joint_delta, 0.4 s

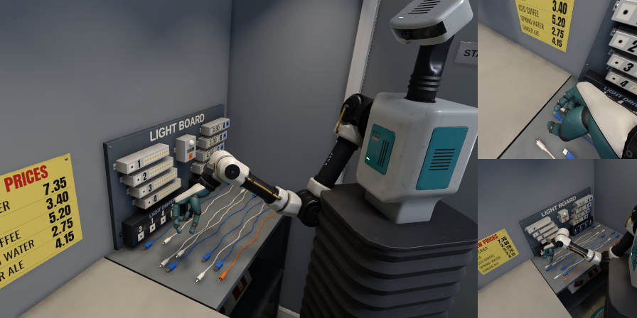R joints 19 -4 105 6 -86 34, 536 -153 158, 7 49 -87, 93 -36 -12, 12, tips 15 28 125, 15 65 125, 6 44 74, -10 40 66, -21 39 59. Torso joints 457. Base. Camera 594 624 701, -24 -90 -38, -97 23 6

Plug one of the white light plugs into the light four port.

R478579452470559544499t500500500i500501501m500500500r500500500l500500500
